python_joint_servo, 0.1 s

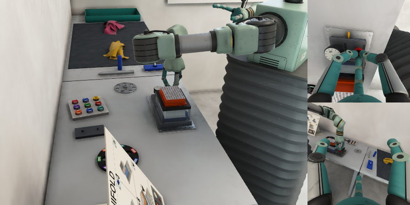R joints 8 38 21 128 -93 84 -131, 396 -210 290, 38 92 -7, 87 -38 -30, 142, tips 0 -82 147, 71 41 147, -71 41 147. L joints 82 46 -96 126 109 -101 -162, 391 193 68, 1 0 -100, -6 -100 0, 5, tips 0 11 146, 8 -6 147, -9 -6 147. Torso joints 418. Base. Camera -301 1186 683, 54 -68 -50, -77 -64 2
right.servo_j([0.147, 0.658, 0.372, 2.233, -1.632, 1.469, -2.278])
right.gripper.move(0.142)
right.move_thumb(0.000, -0.082, 0.147)
right.move_index(0.071, 0.041, 0.147)
right.move_middle(-0.071, 0.041, 0.147)
left.servo_j([1.424, 0.810, -1.669, 2.196, 1.900, -1.763, -2.828])
left.gripper.move(0.005)
left.move_thumb(0.000, 0.011, 0.146)
left.move_index(0.008, -0.006, 0.147)
left.move_middle(-0.009, -0.006, 0.147)
torso.move(0.418)
base.move(0.000, 0.000, 0.000)

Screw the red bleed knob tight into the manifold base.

right.servo_j([0.148, 0.659, 0.370, 2.232, -1.632, 1.469, -2.277])
left.servo_j([1.415, 0.811, -1.673, 2.186, 1.900, -1.755, -2.817])
left.gripper.move(0.012)
left.move_index(0.014, -0.006, 0.149)
left.move_middle(-0.013, -0.010, 0.150)
